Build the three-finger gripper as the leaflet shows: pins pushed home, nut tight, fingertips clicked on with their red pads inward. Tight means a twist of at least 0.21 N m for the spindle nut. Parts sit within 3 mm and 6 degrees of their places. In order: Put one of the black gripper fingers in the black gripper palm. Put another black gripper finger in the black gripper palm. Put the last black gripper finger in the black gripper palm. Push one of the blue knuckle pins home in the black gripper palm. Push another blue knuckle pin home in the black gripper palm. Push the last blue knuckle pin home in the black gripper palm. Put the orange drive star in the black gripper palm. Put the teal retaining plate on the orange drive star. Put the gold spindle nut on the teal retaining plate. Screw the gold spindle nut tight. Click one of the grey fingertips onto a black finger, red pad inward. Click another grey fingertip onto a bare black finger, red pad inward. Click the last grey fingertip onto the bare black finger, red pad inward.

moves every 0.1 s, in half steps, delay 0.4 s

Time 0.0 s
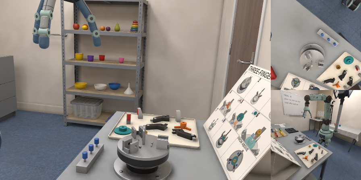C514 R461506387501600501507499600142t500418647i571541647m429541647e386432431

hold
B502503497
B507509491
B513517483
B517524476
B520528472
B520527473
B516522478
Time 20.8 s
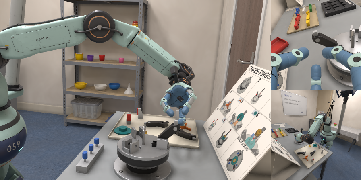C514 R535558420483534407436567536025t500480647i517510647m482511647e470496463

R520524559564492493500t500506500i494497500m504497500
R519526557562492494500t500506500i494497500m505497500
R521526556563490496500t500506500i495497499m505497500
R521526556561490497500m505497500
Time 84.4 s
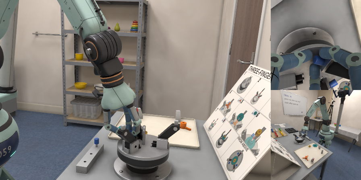C514 R499570414529595510591469529018t500485645i516506646m483507646e427445426

R489452500498498505500
R486428503494494511500t500498501i500501500m500501500
R487410510484490519500t500497501i500501500m500502500
R487402516477486528500t500495501i502503500m498503500
R486404520469482538500t500495501
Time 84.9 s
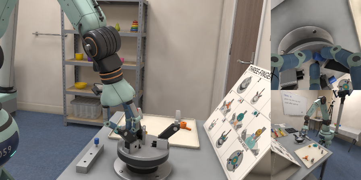C514 R498566414529595510591470529019t500485645i518508646m483507646e425444427

R485418523465480543500m498502501
R486440525462480545500
R484460525460480546500
R485480527460478547500
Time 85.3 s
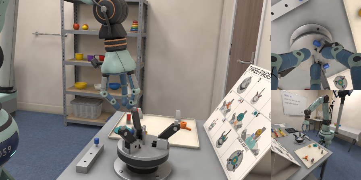C514 R494547416512599499591489540024t500481646i518509646m483509646e415438432

R483502528462478547500
R483524528462478547500
R481544529460480547500
R481568529462480547500
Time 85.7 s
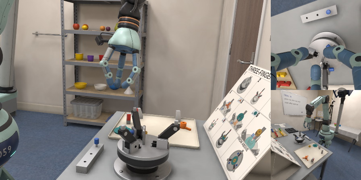C514 R489535421483594471580531551028t500478646i519511646m481511647e420440437

R482586526463478544500
R482602524465480542500
R483612524468482538500
R484616519474484532500
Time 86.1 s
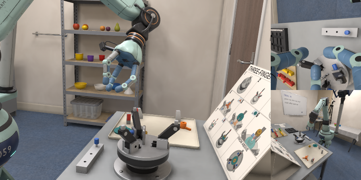C514 R485541426460571442555569547028t500478646i519511646m481511647e435449445

R486610514480488525500
R492580507489492515500
R495550504494496507500
R498522501
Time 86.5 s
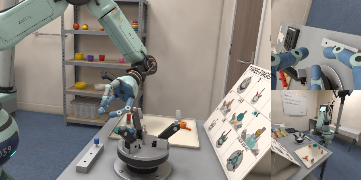C514 R481559430453543423527590534028t500478646i519511646m481511647e453470457

R500506500
R500500500502500499500
hold
hold
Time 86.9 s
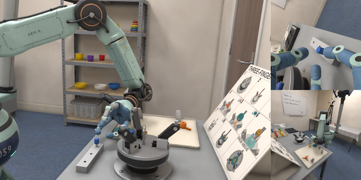C514 R479577432454528416513596524028t500478646i519511646m481511647e462489464

R498502494
R493504488
R488506481
R487506477
R487506477
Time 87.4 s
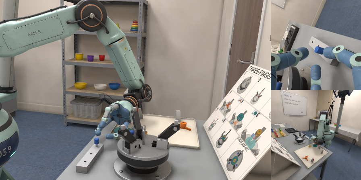C514 R479578432454528416513596525028t500478646i519511646m481511647e462489464

R488506479
R492506484
R496504491
R499502496
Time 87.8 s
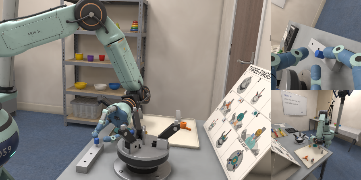C514 R477579428454528416513596525028t500478646i519511646m481511647e462488462

hold
hold
Rt500504501i496498501m505497500
hold
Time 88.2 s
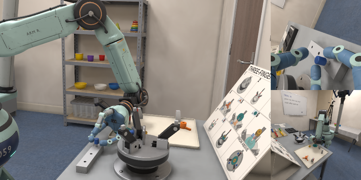C514 R475580424454528416513596525028t500478646i519511646m481511647e463488460

Rt500505500i496498500m505497500
Rt500506500i494497500m504498500
Rt500504499i495497498m505497498
Rt500503500i496498500m502499500
hold
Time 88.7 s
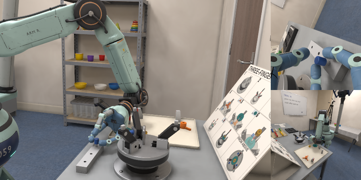C514 R475580424454528416513596525022t500481647i517510647m484509647e463488460

hold
Ri497499499m503499499
hold
Ri496499498m504499498
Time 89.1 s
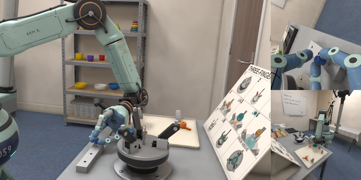C514 R475580424454528416513596525014t500486646i514507647m487507647e463488460

hold
Rm505499498
Ri496500498
Ri495500498
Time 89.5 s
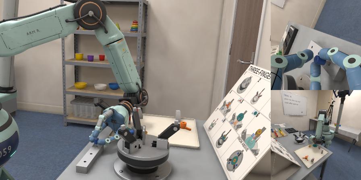C514 R475580424454528416513596525013t500487647i514507648m486507648e463488460

Rm505500498
Rm506500498
hold
Ri494499498
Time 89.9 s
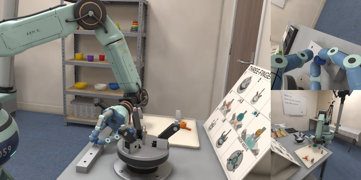C514 R475580424454528416513596525013t500487647i513507647m487507647e463488460

hold
Rm507499498
hold
Ri493499497m507499497
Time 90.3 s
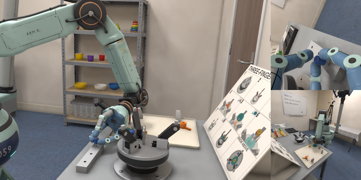C514 R475580424454528416513596525013t500487647i513507647m487507647e463488460

hold
hold
Rm507499497
Ri492499497m508499497
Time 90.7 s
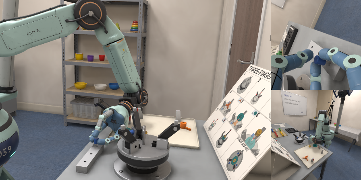C514 R475580424454528416513596525013t500487647i513507647m487507647e463488460

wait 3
Rm508499496
Ri491499497m509499496
hold
hold
Ri491499496
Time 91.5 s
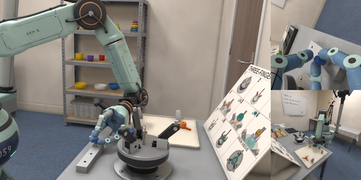C514 R475580424454528416513596525012t500487647i513507647m487507647e463488460

Ri490499496
R500498500
R500492500i490499496
R500480500m510499497
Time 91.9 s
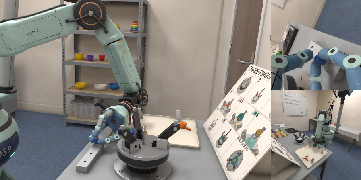C514 R475580424454528416513596525012t500487647i513507647m487507647e463488460

R501460497503498501500
R504438494507496502500i490499495m510499496
R511414489511492502500i489499495
R515396483519488504500
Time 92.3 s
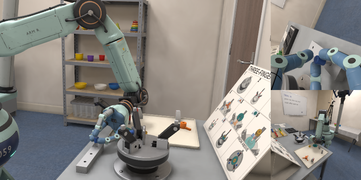C514 R475579424454528416513596525012t500487647i513507647m487507647e462487460

R521388477527484504500
R527386470534480506500m511499495
R531392464540474508500
R534396461544472509500i489499495
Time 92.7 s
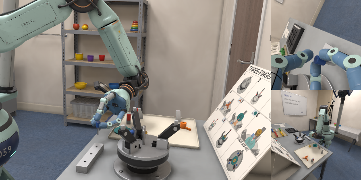C514 R477563422458534416511594533012t500487647i513507647m487507647e457475457

R537406456546470508500
R540420454548468507500i488499495
R540440454549468509500
R541458452550466508500
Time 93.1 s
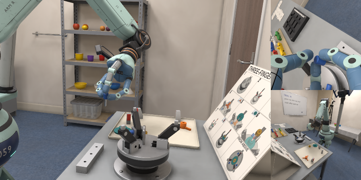C514 R483540416470555422498581558012t500487647i513507647m488507647e439453448

R541480452550466508500
R541500452550466508500m512499495
R542522454550466508500
R541540452550466507500
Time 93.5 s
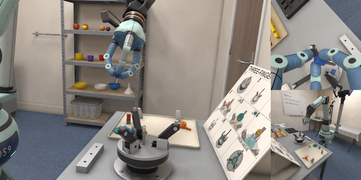C514 R492525406482580442477554581012t500487647i512507647m487507647e424442439

R543560451550468507500i488498495
R542578454548468507500
R539596457546470508500i487498495
R532606462542474508500m513499495
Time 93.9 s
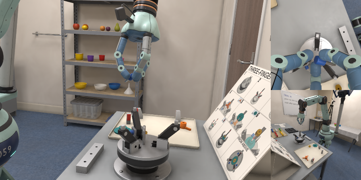C514 R501525398487594469456523587012t500487647i512507647m487507647e426444432

R524608469534480504500
R515602479524484501500
R507588491513490501500m513499494
R500568500507496502500
